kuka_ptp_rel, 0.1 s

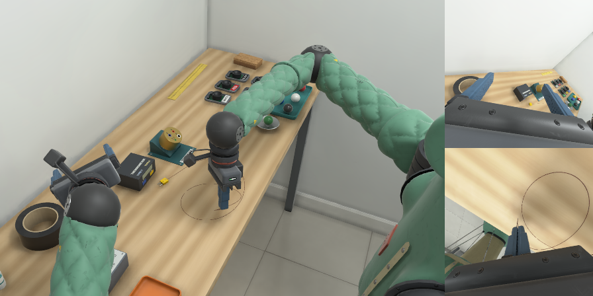R joints 89 49 -86 132 -82 85 38, 541 -100 56, -10 16 -98, 69 -70 -18, 1. L joints 64 51 -47 124 58 -49 -136, 771 113 264, 69 -67 -28, -60 -74 29, 101. Torso joints 490. Camera 254 610 834, 30 -73 -62, -91 -41 4

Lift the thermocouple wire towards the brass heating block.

R: PTP_REL {A1 -0.23, A2 0.81, A3 0.63, A4 -0.24, A5 1.13, A6 -0.88, A7 1.99}
R: GRIP(3.4)
L: PTP_REL {A1 -0.04, A2 0.04, A3 0.00, A4 0.00, A5 0.03, A6 0.05, A7 -0.02}
L: GRIP(94.0)
